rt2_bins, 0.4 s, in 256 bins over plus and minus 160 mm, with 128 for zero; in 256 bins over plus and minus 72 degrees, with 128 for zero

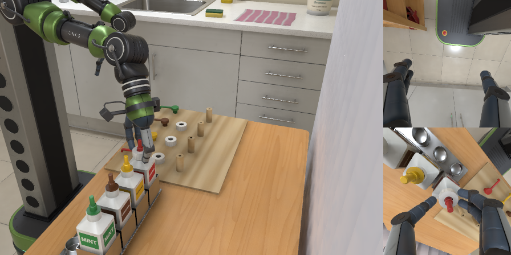R 536 -374 912, -6 5 -100, -72 69 8, 40, tips 0 -29 145, 12 28 146, -12 28 147. L 121 222 820, 0 0 -100, -100 0 0, 126, tips 0 75 145, 12 -74 147, -12 -74 147. Base. Camera 871 -1015 1394, -27 82 -50, 95 31 1

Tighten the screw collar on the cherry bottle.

0 128 128 128 128 128 136 174 128 128 128 128 128 128 128 128 128 128 128 128 128 128 128 0 128 128 128 128 128 128 128 128 128 128 128 128
